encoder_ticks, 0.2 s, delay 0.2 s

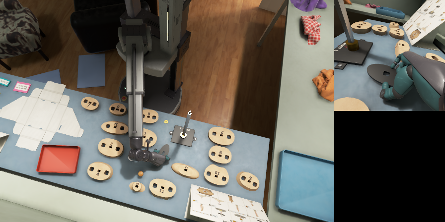R joints -33 73 215 45 -78 -61, 505 466 753, -45 -3 -89, -2 100 -2, 22, tips 17 18 109, 17 78 108, 7 32 70, -8 28 64, -17 30 57. Torso joints 627. Base. Camera 688 607 2178, -29 -18 -94, -52 85 0
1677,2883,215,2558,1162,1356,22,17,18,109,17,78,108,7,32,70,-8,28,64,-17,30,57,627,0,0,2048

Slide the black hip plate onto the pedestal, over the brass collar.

1698,2936,187,2552,1144,1413,7,18,45,99,21,51,95,7,32,70,-8,28,63,-17,30,57,627,0,0,2048
